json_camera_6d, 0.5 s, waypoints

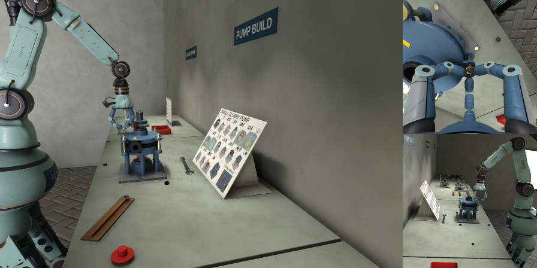R -342 -27 1116, -1 97 22, -50 -20 84, 19, tips 0 -19 131, 16 7 133, -14 7 132. Base. Camera 1258, 1 -98 -22
{"arm": {"position": [-0.342, -0.027, 1.116], "rotation": [-0.864, 0.109, -0.492, -0.504, -0.197, 0.841], "gripper": 0.019, "thumb": [0.000, -0.019, 0.131], "index": [0.016, 0.007, 0.133], "middle": [-0.014, 0.007, 0.132]}, "base": [0.000, 0.000, 0.000]}

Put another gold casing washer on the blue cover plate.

{"arm": {"position": [-0.342, -0.024, 1.116], "rotation": [-0.864, 0.109, -0.492, -0.504, -0.197, 0.841], "gripper": 0.004, "thumb": [0.000, -0.012, 0.127], "index": [0.006, 0.001, 0.125], "middle": [-0.005, 0.002, 0.126]}, "base": [0.000, 0.000, 0.000]}
